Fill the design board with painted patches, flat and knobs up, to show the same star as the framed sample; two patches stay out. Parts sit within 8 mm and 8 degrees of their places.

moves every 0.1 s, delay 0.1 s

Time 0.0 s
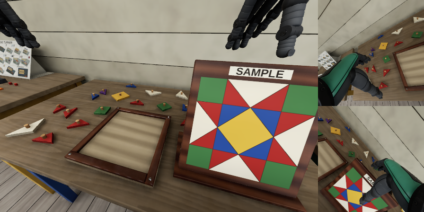C533 R544503303499600500496500600096t515488623i521606624m504606625r487607622l472604602e611502250 L423506311500600500504500400096t515512623i521394624m504394625r487393622l472396602e384511235 E498513

hold
R500496499e499501504 L500496499e500501504
R500487497501500500500e497499509 L500487497501500500500e501500509
R500477496e495493512 L501477496e503494512
R500471496501500500500e494487510 L500471496e505487512
R500469497e493482508 L500469498e508484512
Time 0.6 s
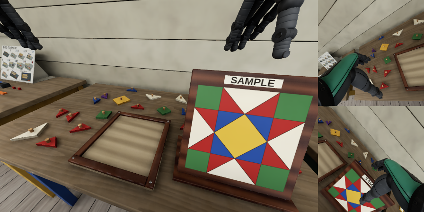C531 R544504305499600501496499600096t515488623i521606624m504606625r487607622l472604602e609508258 L423506314500600501504501400096t515512623i521394624m504394625r487393622l472396602e385518243 E498513

R500473500e494482505 L500473500e508484510
R500476502e495482502 L500477502e508484509
R500481503e496484501 L500481503e508487507
R500486503e497487501 L500486503e507491508
R500493503499500500500e498493502 L500493503499500500500e507497508
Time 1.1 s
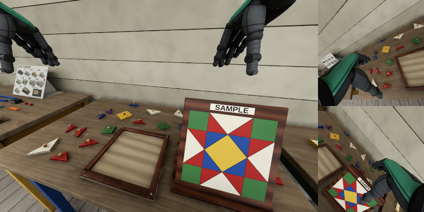C527 R544509314499600501496499600096t515488623i521606624m504606625r487607622l472604602e606516267 L422512323500600501504501400096t515512623i521394624m504394625r487393622l472396602e388527256 E498513

R500499502e499499503 L500500502e505504508
Le503505505
hold
hold
R500498499
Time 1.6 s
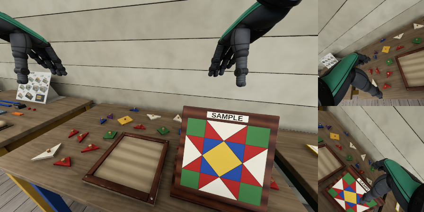C526 R544512317499600500496500600096t515488623i521606624m504606625r487607622l472604602e606519270 L422515325500600500505500400096t515512623i521394624m504394625r487393622l472396602e390532259 E498513

hold
R499499499
R497501499499501502500 L500499500
R493502499498501504500e500498499
R490503498497502506500e500498499
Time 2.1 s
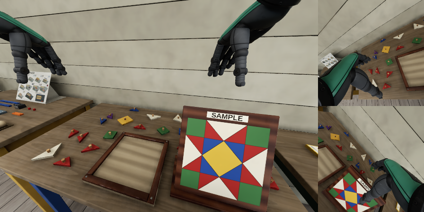C526 R542513317497600499497501600096t515488623i521606624m504606625r487607622l472604602e606519270 L422515325500600500505500400096t515512623i521394624m504394625r487393622l472396602e390532259 E498513

R488504497497503508500e502498497
R485506495496503511500e502500498
R482507494494504513500e503500497
R479507493492506515500e502496496
R476508491490507516500e503496495
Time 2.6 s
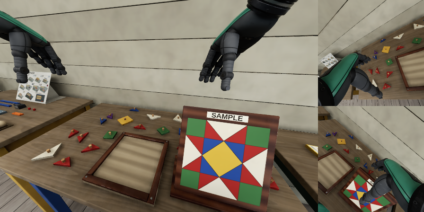C526 R533516314478597491503510599096t515488623i521606624m504606625r487607622l472604602e607518269 L422515325500600500505500400096t515512623i521394624m504394625r487393622l472396602e390532260 E498513

R474507489487509519500e503498496
R473507488485511520500e503500497
R472507487482513522500e504497494
R471506485479514523500e505497493
R471503484475517524500e505499494
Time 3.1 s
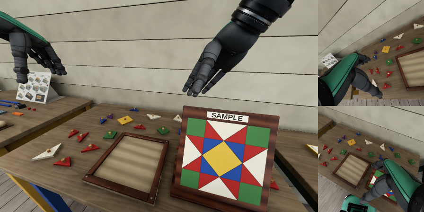C526 R518519307443578474513540591096t515488623i521606624m504606625r487607622l472604602e609517266 L422515325500600500505500400096t515512623i521394624m504394625r487393622l472396602e390532259 E498513

R472500484471519524500e505499494
R473499485467522525500e505498493
R475495487463524525500e506498492
R477493490459526524500e506499492
R480491493454528523500e505498492
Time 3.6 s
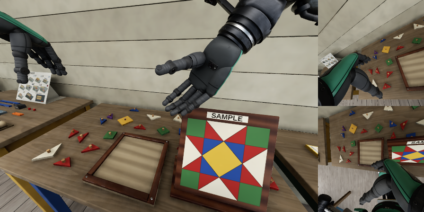C526 R503516301408528472513588546096t515488623i521606624m504606625r487607622l472604602e611516263 L422515325500600500505500400096t515512623i521394624m504394625r487393622l472396602e390532260 E498513

R482490498450529522500e506499492
R486489503446530522500e507500491
R490488507443530521500e507501491
R494486513439530522500e507502491
R496480519437530525500e507503492
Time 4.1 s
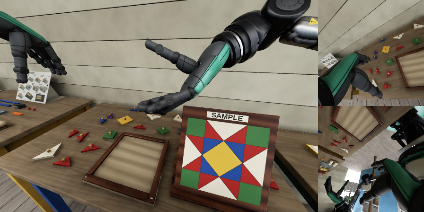C526 R496508304403485521477587455096t515488623i521606624m504606625r487607622l472604602e614516258 L422515325500600500505500400096t515512623i521394624m504394625r487393622l472396602e390532260 E498513

R498474525438530529500
R501465527444528532500
R506460528452526534500
R512458527459523535500e505511499
R519460527462521536500e505514501
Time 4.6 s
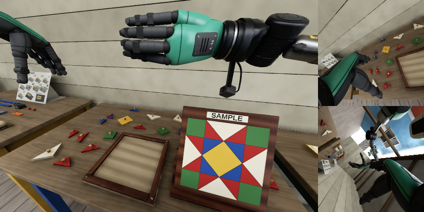C526 R499492320435487575424498435096t515488623i521606624m504606625r487607622l472604602e617518256 L422515325500600500505500400096t515512623i521394624m504394625r487393622l472396602e390532260 E498513

R525466526463520536500
R530471525464519536500e504511500
R534477523465518536500e503511501
R538481523465518536500e502510502
R538489520465517532500e501505501
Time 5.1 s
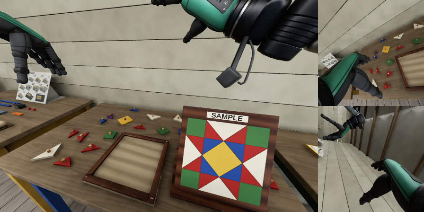C526 R515480333464512592437424486096t515488623i521606624m504606625r487607622l472604602e618523257 L422515325500600500505500400096t515512623i521394624m504394625r487393622l472396602e390532260 E498513

R535499516466516527500e500502501
R529506509467514521500e500500501
R523515502467511516500e498499502
R517519496467509512500e498497502
R514523490468507508500e497496502
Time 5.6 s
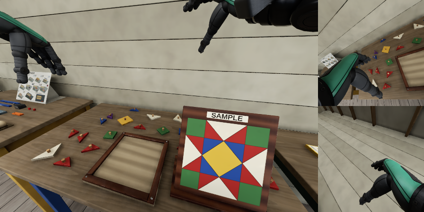C526 R529486337472554580470416546096t515488623i521606624m504606625r487607622l472604602e618523257 L422515325500600500505500400096t515512623i521394624m504394625r487393622l472396602e390532260 E498513

R511525486469505504500e498497502
R511527483470504500500e497497503
R511527483471503497500e496497505
R512526484473501493500e494496507
R512524486475499490500
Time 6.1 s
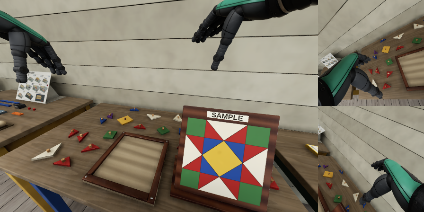C526 R535501328476586545475450583096t515488623i521606624m504606625r487607622l472604602e617522259 L422515325500600500505500400096t515512623i521394624m504394625r487393622l472396602e390532259 E498513

R512521487477497488500
R512518489480495488500
R511515490483494489500
R510511490486494490500
R508508490488495491500
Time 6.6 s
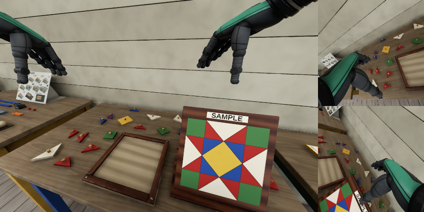C526 R541511321492599513461485591096t515488623i521606624m504606625r487607622l472604602e613520262 L422515325500600500505500400096t515512623i521394624m504394625r487393622l472396602e390532259 E498513

R507506491490495493500
R505504493492496495500
R504503496494497496500
R502501498497498498500
hold
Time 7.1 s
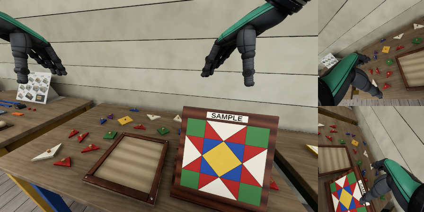C526 R544513317500600500454500589096t515488623i521606624m504606625r487607622l472604602e612519264 L422515325500600500505500400096t515512623i521394624m504394625r487393622l472396602e390532259 E498513

hold
hold
B504502496
B510504489
B518507481
B525508475
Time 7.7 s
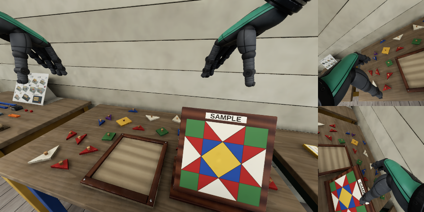C526 R544513317500600501454499589096t515488623i521606624m504606625r487607622l472604602e612519264 L422515325500600500505500400096t515512623i521394624m504394625r487393622l472396602e390532260 E498513

B531511470
B535512465
B538513461
B540513459
B540514459
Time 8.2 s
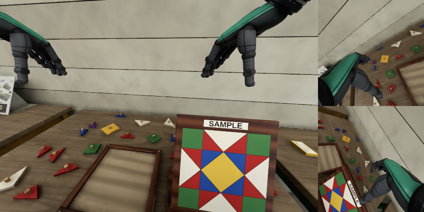C526 R544513317500600500454500589096t515488623i521606624m504606625r487607622l472604602e612519264 L422515325500600500505500400096t515512623i521394624m504394625r487393622l472396602e390532260 E498513

B538514461
B536513464
B532511468
B526509473
B519507480
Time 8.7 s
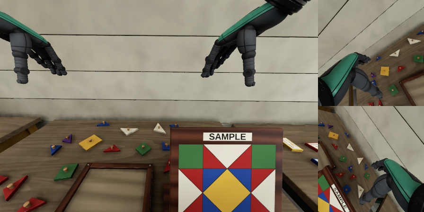C526 R544513317500600500454500589096t515488623i521606624m504606625r487607622l472604602e612519263 L422515325500600499505499400096t515512623i521394624m504394625r487393622l472396602e390532259 E498513

R501499497 B513505487
hold
hold
hold
hold
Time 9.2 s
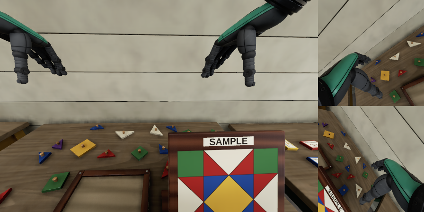C526 R544513317500600500454500589096t515488623i521606624m504606625r487607622l472604602e612519264 L422515325500600500505500400096t515512623i521394624m504394625r487393622l472396602e390532260 E498513

hold
hold
hold
hold
hold
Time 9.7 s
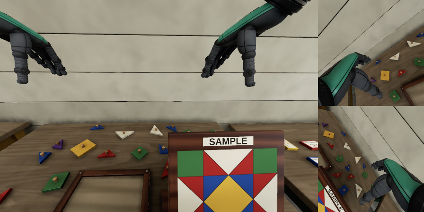C526 R544513317500600500454500589096t515488623i521606624m504606625r487607622l472604602e612519264 L422515325500600500505500400096t515512623i521394624m504394625r487393622l472396602e390532259 E498513

E501510
E502535
E505568
E507596
E507606
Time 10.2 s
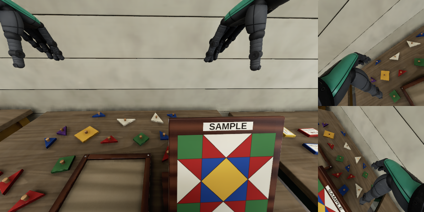C537 R545508318500600500456500590096t515488623i521606624m504606625r487607622l472604602e612514263 L423510327500600500503500400096t515512623i521394624m504394625r487393622l472396602e390527262 E499525

E506594
E504563
hold
hold
hold
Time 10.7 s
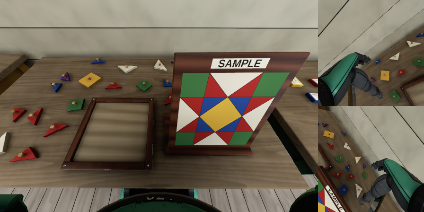C556 R547500321500600500457500590096t515488623i521606624m504606625r487607622l472604602e613507265 L426503333500600500501500400096t515512623i521394624m504394625r487393622l472396602e391520268 E500544

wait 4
Lr500502500
Li501500500m501500500r500520501l501508504
Li502500500r501552487l503537506
Lm502500500r502563458l507561486
Li502500500r502544447l506555457
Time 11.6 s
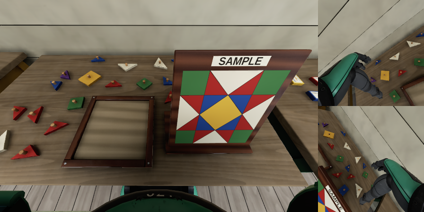C557 R547500321500600500457500591096t515488623i521606624m504606625r487607622l472604602e613507265 L426503333500600500501500400096t515512623i523395624m505394625r488444608l474433608e391519268 E500544

Lr502516459l505528452
Lr501502485l501504471
Ll500499491
Lr500500498
Rr500498500 Lr500499497l500500498
Ri501500500m501500500r500480501l501492504 Lr500499497l500500499
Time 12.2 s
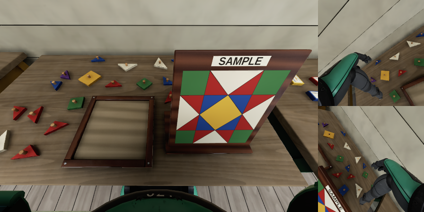C557 R547500321500600500457500591096t515488623i521606624m504606625r487607622l472604602e613507265 L426503333500600500501500400096t515512623i524395624m506394625r490461568l479461561e391519268 E500544

Ri502500500r501448487l503463506
Rm502500500r502437457l507439486
Ri502500500r502457447l506445457
Rr502485459l505472453
Rr501498486l501496471
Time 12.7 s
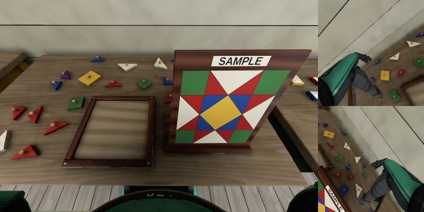C557 R547500321500600500458500591096t515488623i523606624m506606625r489540576l480539578e613507265 L426503333500600500501500400096t515512623i524395624m506394625r490460567l479461560e391519268 E500544

Rr500500498l500501491
Rr500500498l500501497
Rr500500498l500500498 Le496495494
Rr500500498 Le492488487
Rr500500498 Le490485484
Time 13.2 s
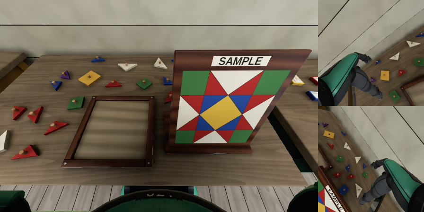C557 R547500321500600500458500591096t515488623i524605624m506606625r490540568l479539560e613506265 L426503333500600500501500400096t515512623i524395624m506394625r490460567l479461560e390517266 E500544

Re500498499 Le492484483
Le493486484
Le495486486
Le496485486
Le497487488
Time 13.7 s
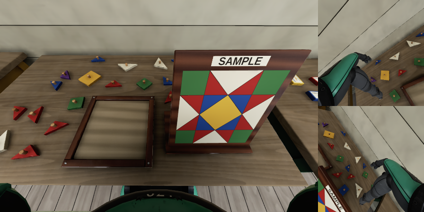C557 R547500321500600500458500591096t515488623i524605624m506606625r490540566l479539559e613506264 L426503333500600499501499400096t515512623i524395624m506394625r490460567l479461560e387510259 E500544

hold
hold
hold
hold
R507505508500501500500t500503501i500494501m500497500 L505507508t500497501i500506501m500503500
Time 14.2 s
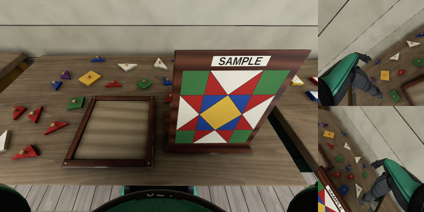C557 R547500321500600500457500591096t515488623i524605624m506606625r490540566l479539559e613506264 L426503333500600500501500400096t515512623i524395624m506394625r490460567l479461560e386508257 E500544

R515512517500502500500t500509501i500488501m500491500 L511515518500501500500t500491501i500512501m500509500
R523524528500503500500t500512501i500486501m500488500 L517529528500503500500t500488501i500514501m500512500e505505511
R529534535500503500500t500511500i500488500m500488500 L520540535500503500500t500489500i500512500m500512500e505508512
R532544539500504500500t500511500i500489500m500488500 L522552539500503500500t500489500i500511500m500512500e506512515
R534550541500504500500t500513500i500489500m500488500 L523558541501503500500t500487500i500511500m500512500
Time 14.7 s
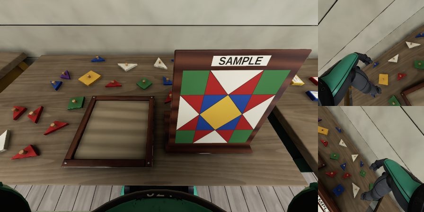C557 R557511332500600500461500592075t515501624i524589626m506593625r490540566l479539559e617513263 L432516345500600499498499400075t515499624i524411626m506407625r490460567l479461560e389511263 E500544

R534555540500504500500t500514500i500489500m500488500 L522563540501503500500t500486500i500511500m500512500
R533557540500504500500t500512500i500488500m500488500 L522565539501503499500t500488500i500512500m500512500
R532558539501504500500t500511500i500488500m500488500 L522567538501503499500t500489500i500512500m500512500e512519519
R532559538501504500500t500510500i500494500m500488500 L521567536501503500500t500490500i500506500m500511500e514519519
R531560537501504500500t500508500i500496500m500495500 L520567535501503500500t500492500i500504500m500505500e517520520
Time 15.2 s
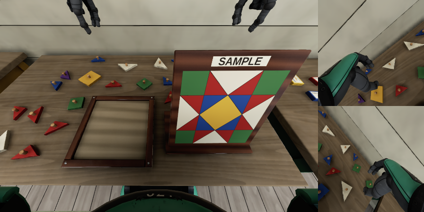C557 R573539353500600499468500595039t515519624i524571626m506574625r490540566l479539559e619524262 L443548364500600499492499400039t515481624i524429626m506426625r490460567l479461560e395520273 E500544

R530561537501504500500t500503500i500498500m500496500 L519567534501503500500t500497500m500504500e520523521
R529561536501504499500t500499500m500499500 L517563532501503500500t500501500m500501500e523522522
R529561535501504500500t500503499i500497499m500496499r500500499l500500499 L516558528t500497499i500504499m500504499r500500498l500500499e523522519
R526557533501504500500t500502500i500500499m500499500r500501500l501500500 L512545522t500498500i500501500m500501500r500500499l500500499e520518515
R523551529501503500500t500503500i500498500m500499500 L509533515501501500500t500497500i500502500m500502500e515514510
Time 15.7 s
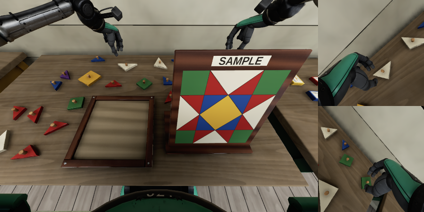C557 R588569371500600499474501597028t515524624i524567625m506568625r490540566l479539559e615533268 L452578379500600499487499401028t515476624i524433625m506432625r490460566l479461559e406531283 E500544

R517540522501502499500t500500501i500501500m500501500r500500501l500500501 L504516509t500500501i500498500m500499500r500500501l500500501e508507504
R512529515501502500500 L501506503i500499500
R506515509i500501500
hold
hold
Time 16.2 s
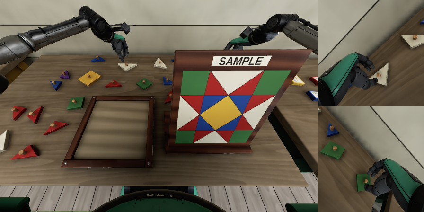C557 R595585380499600499477500597028t515525625i524568625m506568625r490540567l478539560e610537273 L454585383500600500486500401028t515475625i524432625m506432625r490460566l479461560e408532285 E500544

hold
R500499500
L500502499t500495499i500503500m500502500
L501512499t500493499i500505500m500504500
L502524500i500505500
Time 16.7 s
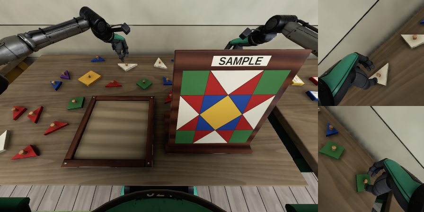C557 R595585380500600500477500597028t515525625i524568625m506568625r490540567l478539560e611537273 L454586382500600500486500401023t515471624i524434626m506433625r490460566l479461560e408533285 E500544

L502527500t500496500i500505500m500504500
L500521500t500497500i500505500m500504500
L499511500i500506500m500504500
Lt500497500i500506500m500504500
Lt500497500i500506500m500504500
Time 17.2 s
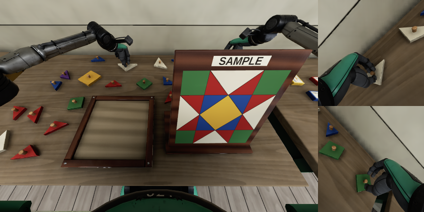C557 R595585380500600500477500597028t515525625i524568625m506568625r490540567l478539560e611537273 L454595383500600500486500401011t515466624i524442626m506439625r490460566l479461560e409537285 E500544

Lt500496500i500506499m500504500
Lt500498500m500504500
Li499502499m500500499
Lt500494498i499503499m500502499r500500498l500500498
L500498499t501492497r500500497l501500497
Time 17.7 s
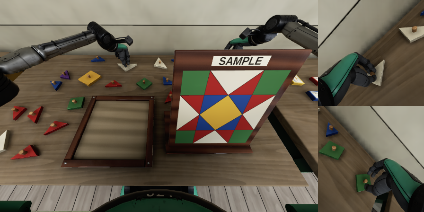C557 R595585380500600500477500597028t515525625i524568625m506568625r490540567l478539560e611537273 L454595382500600500486500401006t515465625i524446625m506442625r490460566l478461560e409537285 E500544

L500491499i499503499m500503499
L500483499m500504498r500500497l501499497
L502477494500503500500t500495499i499504499r500500497
L505474485500507500500l500500498
L510472471500514500500i499503499r500500497l500500498e479488486
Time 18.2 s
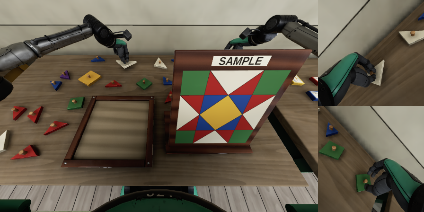C557 R595585380500600500477500597028t515525625i524568625m506568625r490540567l478539560e611537273 L455587380500600500482500402004t515464624i524447625m506442625r490460561l479460555e406534283 E500544

L513473458500520500500e473488480
L517482445500525500500e470493476
L520493437500529500500t501493498m500503499r500499498l500499498e470500473
L522500433499532500500e474503474
L522500433499532500500e478502475
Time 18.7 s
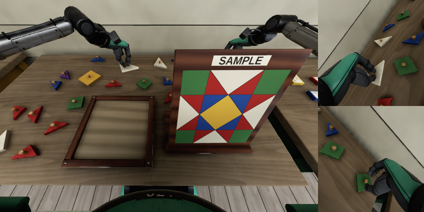C557 R595585380500600500477500597028t515525625i524568625m506568625r490540567l478539560e611537273 L464580353499600501443500418004t515464624i523447625m506442625r491459558l479459553e392531271 E500544

L522500433499532499500r499499499e482502477
L522500433499532499500e485502480
L522501433498532500500e489502484
L522501433498532500500e491502487
L523500433499532500500
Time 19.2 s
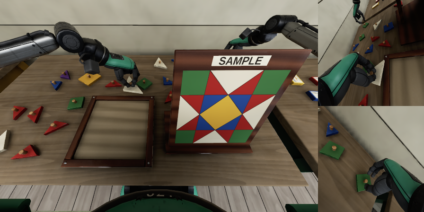C557 R595585380500600500477500597028t515525625i524568625m506568625r490540567l478539560e611537273 L475580321500600501409500459004t515464624i523447625m506442625r490459557l478459552e385533262 E500544

L522501433499532500500
L520500438499530500500
L518501444499527500500
L514503456499521500500
L510505469498515500500e502501504
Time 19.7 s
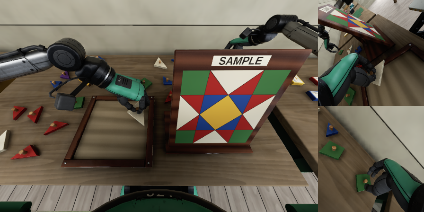C557 R595585380500600500477500597028t515525625i524568625m506568625r490540567l478539560e611537273 L484580292500600501400500506004t515464624i523447625m506442625r490459557l478459552e384534260 E500544

L506504484
L503502494499503499500
hold
L499500500500500500500
hold
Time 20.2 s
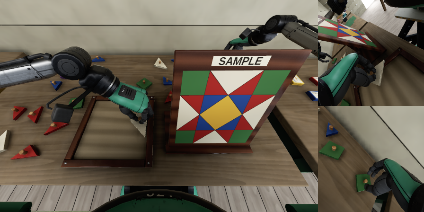C557 R595585380500600500477500597028t515525625i524568625m506568625r490540567l478539560e611537273 L485582288500600500401500513004t515464624i523447625m506442625r490459557l478459552e385534261 E500544

hold
L501505500498499501500
L501511501496498502500
L501515501496498502500
L500514501t500494498i500502500r500499500
L500512500
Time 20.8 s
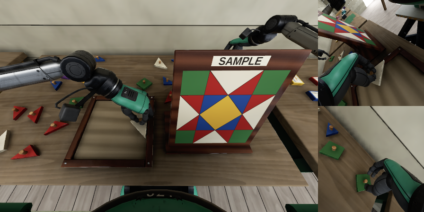C557 R595585380500600500477500597028t515525625i524568625m506568625r490540567l478539560e611537273 L486586288498600496401498510004t515464624i524447625m506442625r490459557l478459552e386536263 E500544

L500509500
L501508500
L502507500
L502505500
L502503500
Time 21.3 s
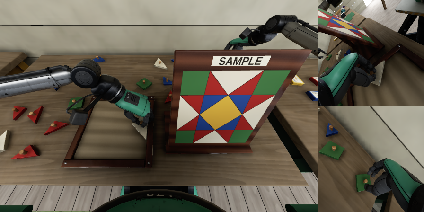C557 R595585380500600500477500597028t515525625i524568625m506568625r490540567l478539560e611537273 L486591288498600496401498510004t515464624i524447626m506442625r490458558l478459552e387538263 E500544

hold
hold
hold
L501500499500499499500
hold
L502500498
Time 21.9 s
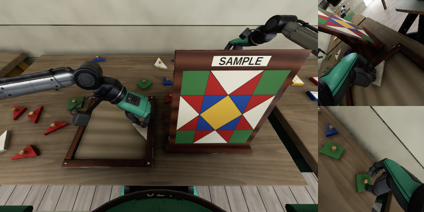C557 R595585380500600500477500597028t515525625i524568625m506568625r490540567l478539560e611537273 L486591288498600496400499509004t515465624i524448626m506443625r490458558l478459552e386538263 E500544

L502500498500500499500
hold
L502500499
hold
hold
Lt501492498i500499500
